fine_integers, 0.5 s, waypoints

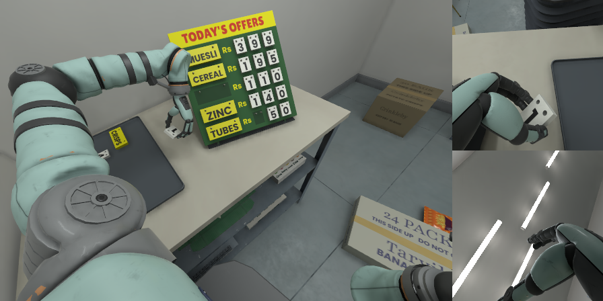R 289 -112 315, 15 44 89, 5 -90 44, 81, tips 13 -10 103, 18 89 104, 3 90 105. L 339 477 110, -54 39 -74, -10 85 52, 33, tips 12 -16 105, 17 -61 105, 4 -61 105. Base. Head 39 42. Camera 141 55 481, 46 47 -76, 62 -78 -10
28898,-11209,31546,-2424,-7080,-30353,8060,1264,-1039,10329,1782,8905,10425,342,8967,10526,33950,47697,11021,3302,-25081,-6625,3269,1241,-1590,10450,1739,-6110,10507,360,-6129,10505,0,0,0,6799,7330

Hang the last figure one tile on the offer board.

28896,-11190,31541,-2433,-7078,-30350,8060,1258,-1031,10331,1785,8896,10429,337,8961,10529,38562,38908,11747,-4296,-24721,-8422,1824,1412,-3500,9957,1701,-4871,10225,377,-5401,10313,2,-3,-4,6794,7330
